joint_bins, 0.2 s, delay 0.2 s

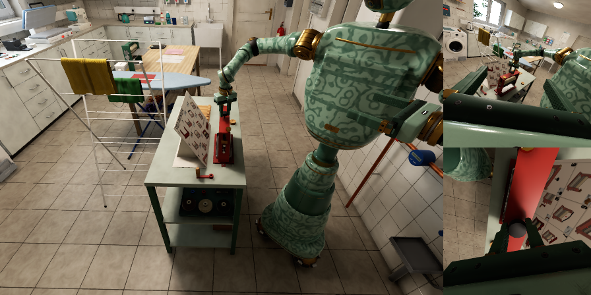R joints -44 74 27 112 99 -92 153, 271 -501 250, 0 0 -100, 94 -35 0, 32. L joints 58 40 -38 92 -66 87 -79, 438 103 593, -21 -98 -7, -98 20 9, 110. Torso joints 539. Base. Camera 1022 149 834, -58 -51 -64, -68 74 2

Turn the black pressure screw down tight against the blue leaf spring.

128 128 128 127 129 129 127 107 128 128 128 128 128 128 128 255 128 128 128 128
